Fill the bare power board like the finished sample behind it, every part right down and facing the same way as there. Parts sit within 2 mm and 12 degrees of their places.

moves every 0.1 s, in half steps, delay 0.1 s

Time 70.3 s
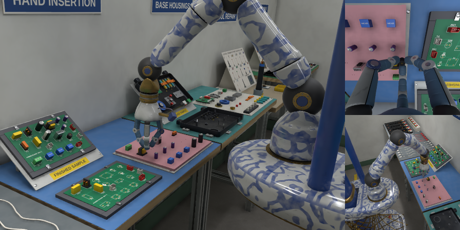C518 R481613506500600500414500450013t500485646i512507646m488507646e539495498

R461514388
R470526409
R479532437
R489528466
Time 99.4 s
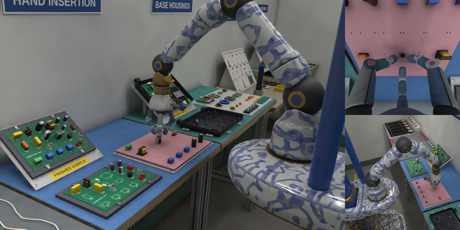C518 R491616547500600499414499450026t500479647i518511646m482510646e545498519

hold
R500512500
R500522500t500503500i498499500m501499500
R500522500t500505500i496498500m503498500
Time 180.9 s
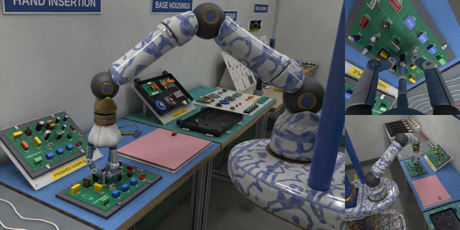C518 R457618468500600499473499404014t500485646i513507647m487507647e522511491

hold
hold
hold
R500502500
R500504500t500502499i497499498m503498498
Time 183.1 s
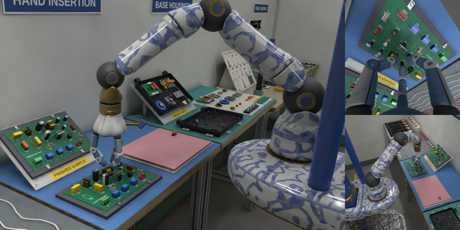C518 R462612478500600499461499408016t500484646i514508646m487508646e528504495

R553500608500540498500t500500501i500500501m499500501
R555500614500542498500
R555500614500542500500
R555500614500542500500
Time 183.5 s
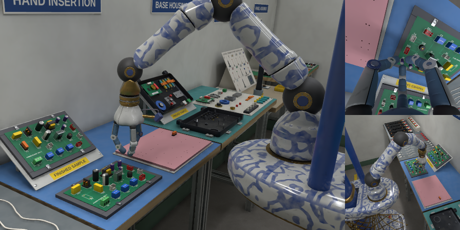C518 R473612502500600499435499424016t500484647i514508647m486508647e536498504

R557500612500542498500
R557500614500542498500
R555500614500542498500
R555500614500542500500
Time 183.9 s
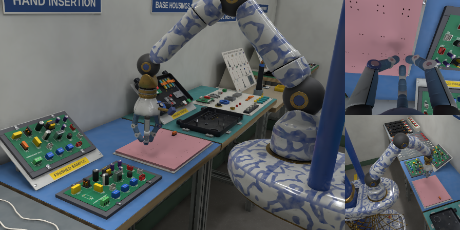C518 R484612526500600498415499447016t500484647i514508647m486508647e544496513

R555500612502540500500
R555500612502540498500
R555500614500542498500
R555506610500542500500
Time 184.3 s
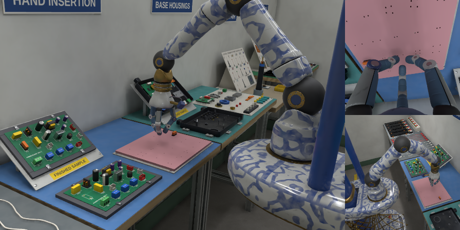C518 R495612550500600498403500475016t500484647i514508647m486508647e549496521

R550512602502538500500
R540522582502530500500
R527530559502522500500
R515528533502512500500
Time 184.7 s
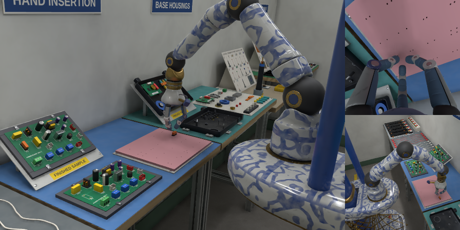C518 R503617568500600498400500498016t500484647i514508647m486508647e551501529

R507518514
hold
R500502500500500500500
hold
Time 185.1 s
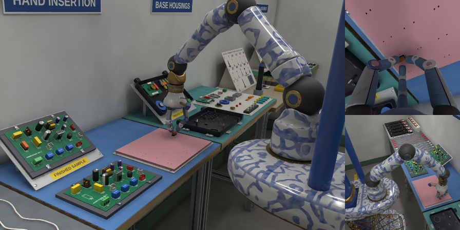C518 R504619570500600499400500500016t500484647i514508647m486508647e551502531

hold
R500510500
R500520500t500504500i497498500m503499500
R500520500t500506500i495497500m505498500
R500514498t500506500m505497500
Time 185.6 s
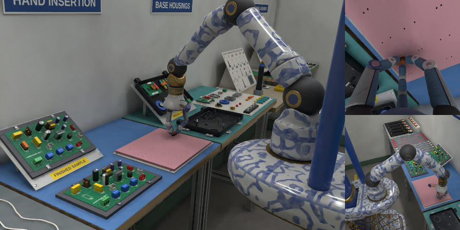C518 R504622570500600499400500500011t500487647i512507647m488507647e550504532

R500506498t500502500i495497500m503498500
Rt500503499i498499499m502498499
Rt500505497i495498497m506496496
Ri496498497
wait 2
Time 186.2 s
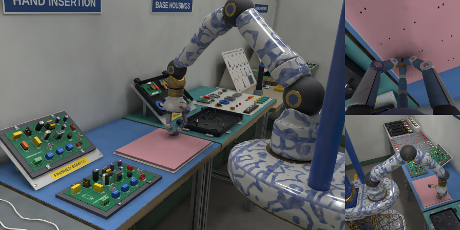C518 R504623569500600499400500500007t500489647i509505646m489507647e550504532

R500494500
R500484498
R495470488500496500500
R489458472500490500500
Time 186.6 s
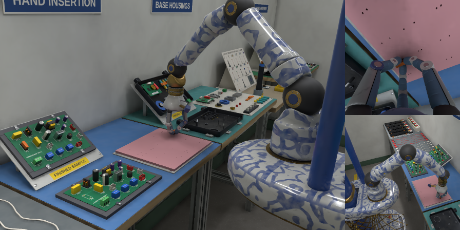C518 R504620569500600499400500499007t500489647i509505646m489507647e550502530

R476448445500480500500
R462448420500470500500
R452466398500462498500
R445488388498456498500m504495497
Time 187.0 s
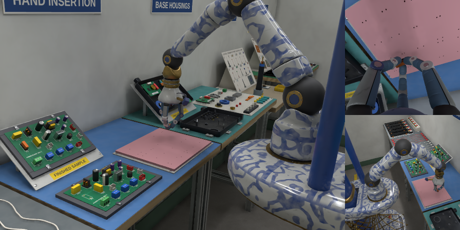C518 R497610553500600499402500479007t500489647i509505646m489507647e551495521

R443498380498454500500
R443500378498454500500
R443498380500456500500
R443500380500454500500
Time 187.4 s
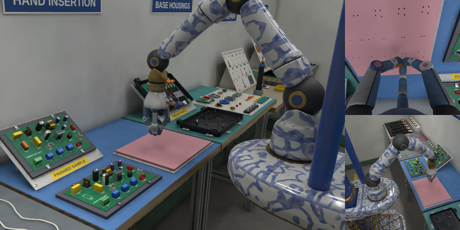C518 R485610528501600499415500448005t500489647i506504645m490507647e545495513

R443500378498454502500
R445500380498456502500
R445500382500456500500
R443500380500454500500
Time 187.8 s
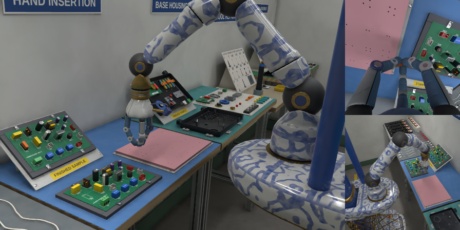C518 R474610502501600499437500423005t500489647i506504645m490507647e538497504

R443500380498454500500
R443500380498454502500
R445500380500456502500
R445504378500456500500
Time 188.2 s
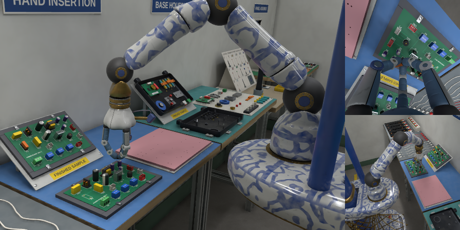C518 R462610477501600499466500406005t500489647i506504645m490507647e528504495

R445516384500456500500
R449528394498460502500
R460538414498468502500
R471540437500476502500
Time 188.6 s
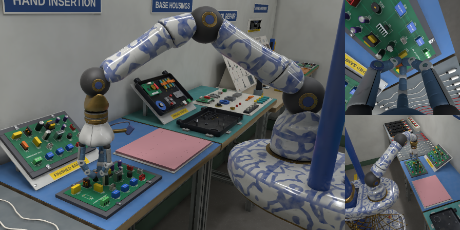C518 R452615454502600499494499400005t500489647i506504645m490507647e518517484

R484534465500486502500
R493522486
R500510498
hold
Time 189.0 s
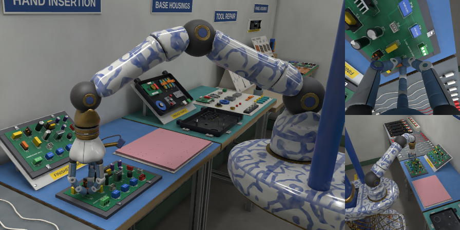C518 R450621449501600499500499400005t500489647i506504645m490507647e516522481

hold
hold
hold
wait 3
R500504502504484506500
